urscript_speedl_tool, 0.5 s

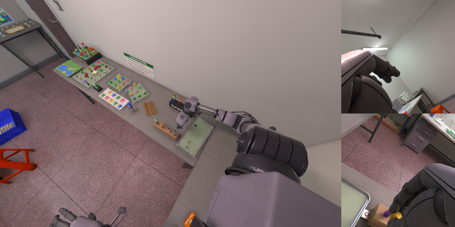R 88 816 355, 0 100 0, -65 0 -76, 8, tips 14 36 125, 21 58 125, 5 60 125, -12 43 56, -28 40 51. L -378 599 -125, -77 61 19, 58 79 -19, 96, tips 15 12 123, 26 -105 124, 5 -106 125, -16 -106 122, -40 -102 103. Base. Camera 983, 0 87 50, 100 0 0

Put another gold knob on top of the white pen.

speedl(in_tool([-0.137, 0.107, -0.040, -0.01, -0.02, -0.50]), a=5) # right
rq_move(255) # right
set_thumb([0.001, 0.002, -0.001]) # right
set_index([0.000, -0.002, 0.000]) # right
set_middle([0.000, -0.002, -0.001]) # right
set_ring([0.000, 0.000, 0.000]) # right
set_little([0.000, 0.000, 0.000]) # right
speedl(in_tool([0.000, 0.000, 0.000, 0.00, 0.00, 0.00]), a=5) # left
rq_move(0) # left
set_thumb([0.000, 0.000, 0.000]) # left
set_index([0.000, 0.000, 0.000]) # left
set_middle([0.000, 0.000, 0.000]) # left
set_ring([0.000, 0.000, 0.000]) # left
set_little([0.000, 0.000, 0.000]) # left
set_base([0.000, 0.000, 0.000])
